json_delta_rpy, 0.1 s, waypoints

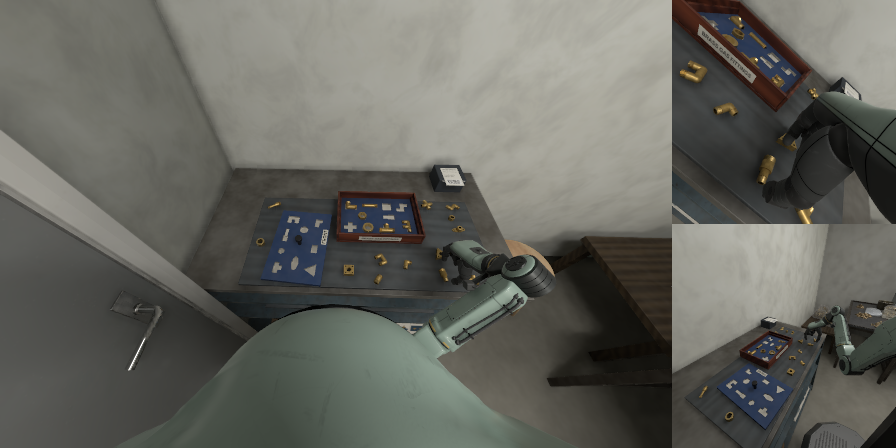R 420 -383 874, 3 0 -100, 100 9 3, 39, tips 19 16 149, 19 96 150, 8 52 89, -13 48 80. Base. Camera 104 -2 1544, 60 -2 -80, -3 -100 0

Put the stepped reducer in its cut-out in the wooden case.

{"arm": {"position": {"x": -0.1, "y": 0.0, "z": -23.8}, "rotation": {"roll": 0.2, "pitch": 0.1, "yaw": -0.7}, "grip": 0.27, "thumb": {"thumb_x": 0.0, "thumb_y": 5.0, "thumb_z": 0.0}, "index": {"index_x": 0.0, "index_y": -5.0, "index_z": 0.0}, "middle": {"middle_x": 0.5, "middle_y": 0.2, "middle_z": -0.4}, "ring": {"ring_x": 0.0, "ring_y": 0.0, "ring_z": -0.9}}, "base": {"forward": 0.3, "left": 0.0, "turn_left": 0.1}}
